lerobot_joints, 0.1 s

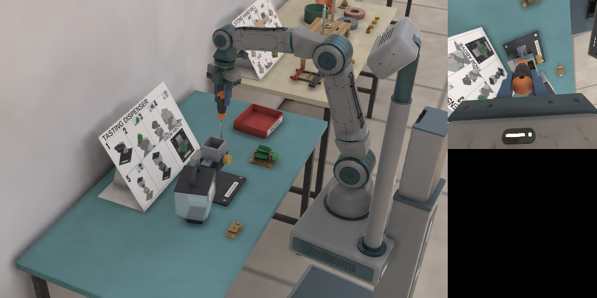R joints -6 12 -3 89 5 79 -79, 528 47 1086, 2 7 -100, -99 15 -1, 31. Torso joints 418. Base. Camera -384 1509 2092, 43 -70 -57, -85 -53 0
{"j1.pos": -6.4, "j2.pos": 11.6, "j3.pos": -3.1, "j4.pos": 88.5, "j5.pos": 4.7, "j6.pos": 78.7, "j7.pos": -78.8, "grip.pos": 28, "t1.pos": 418.0, "forward.pos": 0.0, "left.pos": 0.0, "turn_left.pos": 0.0}

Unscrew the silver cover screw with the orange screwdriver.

{"j1.pos": -9.3, "j2.pos": 10.8, "j3.pos": -5.9, "j4.pos": 89.5, "j5.pos": 4.4, "j6.pos": 77.2, "j7.pos": -48.7, "grip.pos": 20, "t1.pos": 418.1, "forward.pos": 0.0, "left.pos": 0.0, "turn_left.pos": 0.0}
